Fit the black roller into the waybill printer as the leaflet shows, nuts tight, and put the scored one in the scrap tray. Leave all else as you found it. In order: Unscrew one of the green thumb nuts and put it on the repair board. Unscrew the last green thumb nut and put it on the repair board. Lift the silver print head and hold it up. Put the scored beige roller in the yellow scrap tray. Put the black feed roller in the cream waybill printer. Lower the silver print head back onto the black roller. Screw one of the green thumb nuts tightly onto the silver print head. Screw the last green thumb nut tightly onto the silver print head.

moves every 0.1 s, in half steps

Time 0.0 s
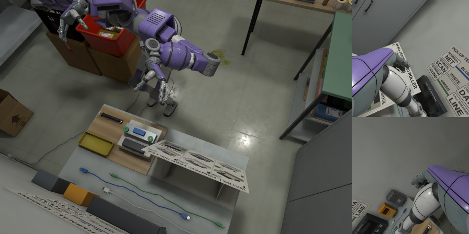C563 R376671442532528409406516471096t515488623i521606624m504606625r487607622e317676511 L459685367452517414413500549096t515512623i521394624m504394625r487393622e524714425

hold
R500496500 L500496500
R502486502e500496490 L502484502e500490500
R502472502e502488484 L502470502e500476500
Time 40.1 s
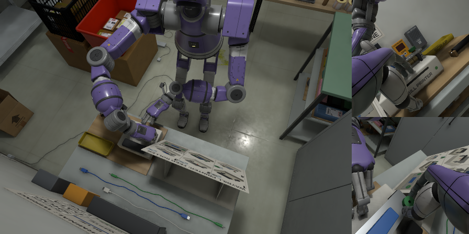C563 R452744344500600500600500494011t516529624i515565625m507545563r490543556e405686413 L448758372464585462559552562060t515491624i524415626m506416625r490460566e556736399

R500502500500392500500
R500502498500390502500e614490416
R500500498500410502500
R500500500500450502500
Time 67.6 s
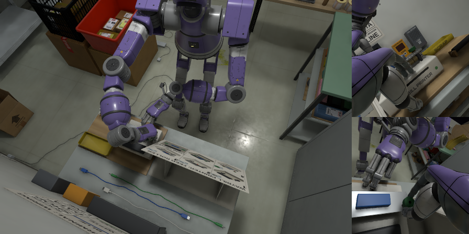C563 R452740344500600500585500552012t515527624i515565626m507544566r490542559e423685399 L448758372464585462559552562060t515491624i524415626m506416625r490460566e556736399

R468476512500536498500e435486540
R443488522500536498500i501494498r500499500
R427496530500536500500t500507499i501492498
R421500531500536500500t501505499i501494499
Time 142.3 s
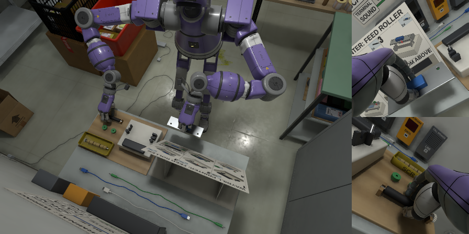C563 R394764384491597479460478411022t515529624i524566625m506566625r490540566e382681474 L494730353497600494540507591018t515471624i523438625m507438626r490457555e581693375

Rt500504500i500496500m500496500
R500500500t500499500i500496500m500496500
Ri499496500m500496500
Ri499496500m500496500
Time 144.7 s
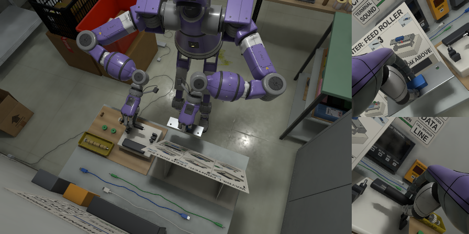C563 R433739360484592464463460416013t515532624i523560625m506560625r490543556e388688439 L494730353497600494540507591018t516471624i523438625m507438625r490457555e581693375

R541528474522498489500e524504447 Lt501475491i499512496
R519532485522500489500
R504524493517500492500
R500516500
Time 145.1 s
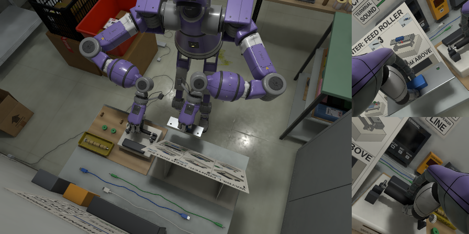C563 R439745357490597479461476411013t515532624i523560625m506560625r490543556e392688431 L494730353497600494540507591018t515471624i524438625m507438625r490457555e581693375

hold
hold
hold
R498502500
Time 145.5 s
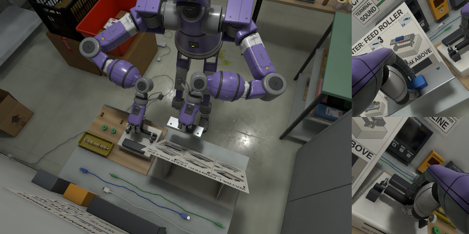C563 R439746357491597479461477411013t515532624i523560625m506560625r490543556e392689431 L494730353497600494540507591018t515471624i524438625m507438625r490457555e581693375

R500506502
R500510502502498500500
R500510502
R498510500500500500500
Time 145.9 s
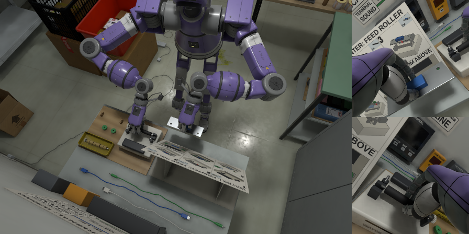C563 R439748357491598480462478410013t515532624i523560625m506560625r490543556e392689432 L494730353497600494540507591018t515471624i524438625m507438625r490457555e581693375

R500510500
R500510500
R500510500
R500510500
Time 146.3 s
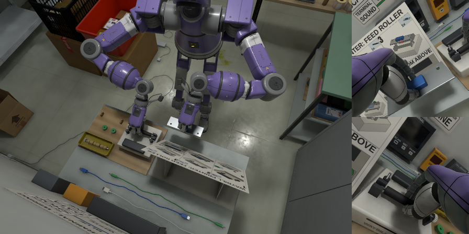C563 R439750357491597479462478410013t515532624i523560625m506560625r490543556e392690432 L494730353497600494540507591018t515471624i524438625m507438625r490457555e581693375

R500510500
R500508500
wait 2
Rt500509497i500495498m500495498
Rt500503499i500498499m500498499
Rt500499500i500501500m500501500
R502500501500498500500t500499500i499501500
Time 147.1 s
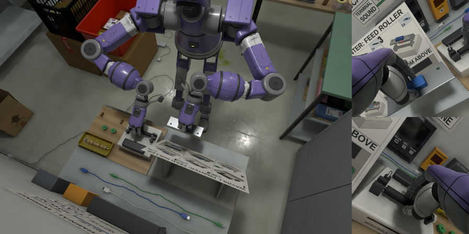C563 R439751357491597480462478410015t515531624i523561625m506561625r490543556e393691432 L494730353497600494540507591018t515471624i524438625m507438625r490457555e581693375

R500492502500492500500t500498500i500502500m500502500
R500480500500482500500t500498500i500502500m500502500
R500460500500474498500t500495500i500506500m500507500r500499502
R496446501498468499500t500495500i500506500m500507500r500499505e474458539 L496498501
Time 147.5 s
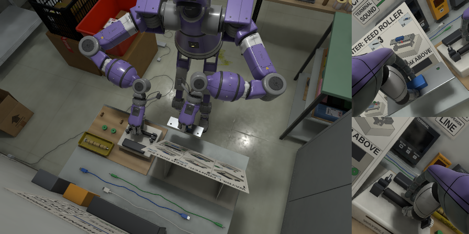C563 R439747357494597479473478406021t515528624i523564625m506564625r490543556e390688436 L494730353497600494540507591018t515471624i524438625m507438625r490457555e581693375

R489440505496464501500i500505500r500499505e471454552 L478500503
R475442508494462499500r500499506e473460568 L458502504
R450462514489464498500r500499505e473472593 L436502507
R427486523485466497500r500499504e478478606 L423504512
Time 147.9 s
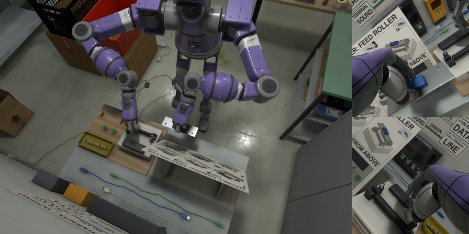C563 R434736358500596473499473404030t514524624i523569625m506569625r490541563e384680450 L486730354497600494540507591018t515471624i524438625m507438625r490457555e572694372

R412500529483466498500 L415502514
R412506529485468497500r500500501 L418504511
R439506521489478498500 L444502507
R465504510494488499500r500500501 L468502505
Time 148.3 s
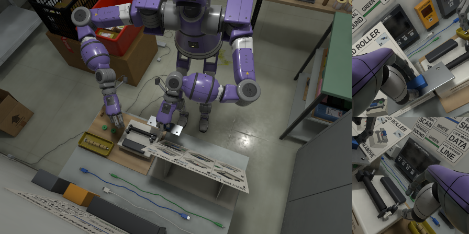C563 R418736363508593464519463409030t514524624i523569625m506569625r490540565e382677468 L469731356498600494540507591018t515471624i524438625m507438625r490457555e555695370

R479504505498490500500 L482500502
R481504505500492500500 L482500502
R479504505500492500500 L480500503
R479506505500492500500 L480500503e484494500
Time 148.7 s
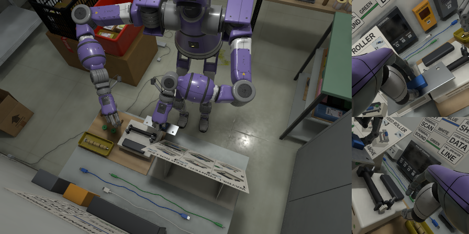C563 R413737364511592463525462411030t514524624i523569625m506569625r490540566e382675470 L465731356497600494540507591018t515471624i524438625m507438625r490457555e551696371

R479504505498492500500 L480500503e483490498
R479504505498492500500 L480500503e482496500
R472514505505488503500 L466500506
R465528500516480508500 L440500508
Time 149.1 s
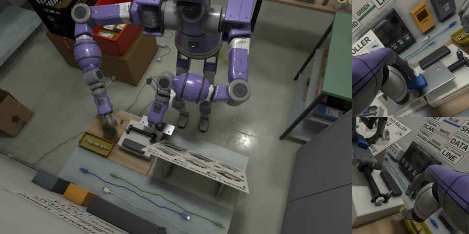C563 R408738365512593465531463413030t514524624i523569625m506569625r490540566e382675470 L460731357497600494540507591018t515471624i524438625m507438625r490457555e546695371

R464536496523476511500 L422506508
R468538493525476510500 L418508503
R474534494523482511500 L428512492e436494517
R483526496518486508500 L443518478e452490513
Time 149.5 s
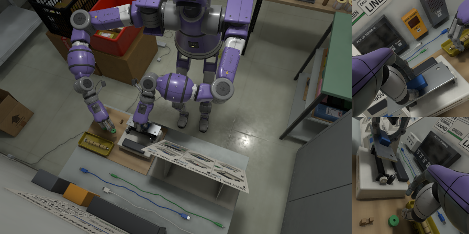C563 R401746365509598483548481414030t514524624i523569625m506569625r490540566e382676461 L443733357498600494540506591018t515471624i524438625m507438625r490457555e530694374

R489516496512492505500 L464522478e471484507
L482528486e488492503
L494522493e498498500
R500500502 L500510498
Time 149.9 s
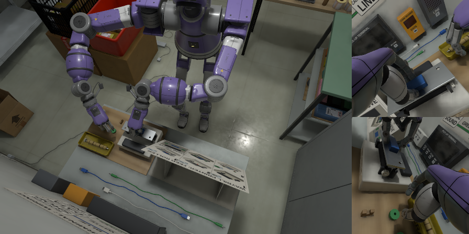C563 R399748365507599488551486415030t514524624i523569625m506569625r490540566e382676457 L438739354498600494540507591018t515471624i524438625m507438625r490457555e526693375

hold
hold
Ri501501500
Rt500496501i500506502m500496498
Rt500485502i498518502m499483486
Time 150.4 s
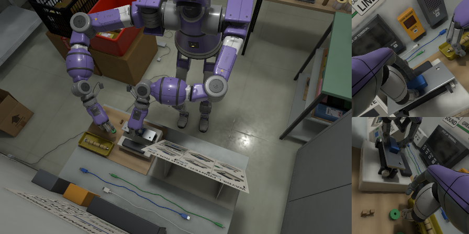C563 R399748365507599488551486415033t514522625i524572626m506567624r490540566e382676457 L438739354497600494540507591018t515471624i524438625m507438625r490457555e526693375

Rt500473501i494528500m499477470
Rt501469498i494529497m500480459 L500500500
Rt501477497i494520496m501492467
Rm501499481
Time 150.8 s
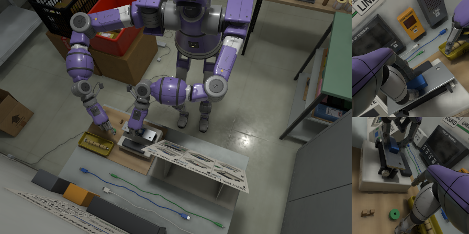C563 R399748365507599488551486415069t515490624i517604624m506544581r490540566e382676457 L438739354497600494540507591018t515471624i524438625m507438625r490457555e526693375

Ri498503499m500499491
Rm500499495
hold
hold
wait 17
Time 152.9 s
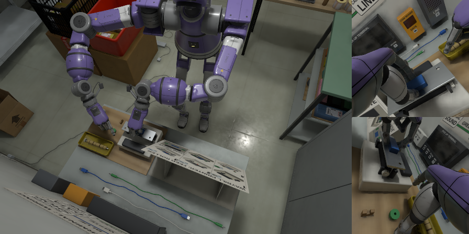C563 R399748365507599488551486415072t515488623i515606624m506544574r490540566e382676457 L438739354497600494540507591018t515471624i524438625m507438625r490457555e526693375

L500504500t503475491m498512495
L500508500
L502510500
L500510500
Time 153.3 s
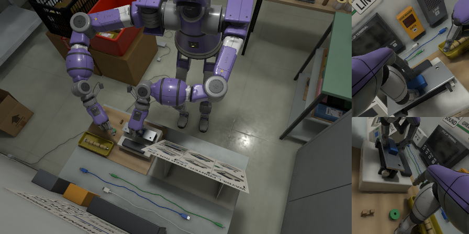C563 R399748365507599488551486415072t515488623i515606624m506544574r490540566e382676457 L438741354497600494540507591018t515471624i524438625m505438625r490457555e526694375

L500510500
L500512500
L500512500
L500510500
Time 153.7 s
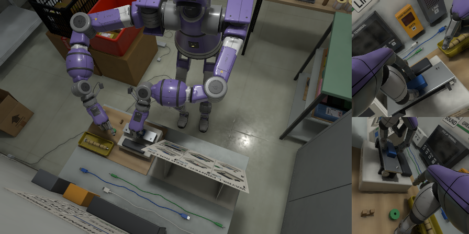C563 R399748365507599488551486415072t515488623i515606624m506544574r490540566e382676457 L438743354497600494540507591018t515471624i524438625m505438625r490457555e526695376

L500510500
L500510500
L500506500i498513495
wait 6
Rt500504501i500490502 Lt501484495i499508497m500507497
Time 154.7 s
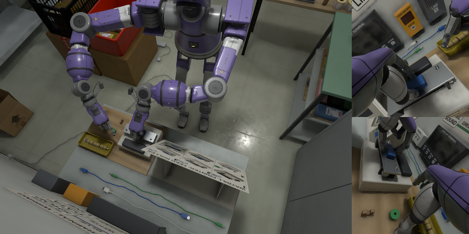C563 R399748365507599488551486415072t515488623i515606624m506544574r490540566e382676457 L438745354497600494540507591018t515471624i524438625m505438625r490457555e526696376

R500500500500498500500t500509501i500484502 Lt500497500i500501500m500501500
Rt500512501i500484501 Lt500501500i500499500m500499500
R500500500500500500500t500513500i500488500 L500500500t500501500i500499500m500499500
Rt500512500i500489500 L502484501495502503500t500502500i500498500m500498500
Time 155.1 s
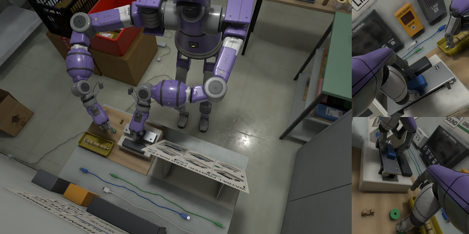C563 R399748365507599488552486416051t515500624i515588625m506544574r490540566e382676457 L438745354497600494540507591022t515473624i524436625m505436626r490457555e526696376

Rt500512500i500488500 L504466507489504507500t500502500i500498500m500498500
Rt500513500i500488500 L514464525481508509500t500507500i500492500m500491500r500501503
R500504500t500512500i500495500 L523476546478514511500t500512500i500487500m500487500r500503506e538498485
R500522500507500504500t499500500e502496483 L529494555475520514500t500516500i500483500m501483499r500503507e546506487
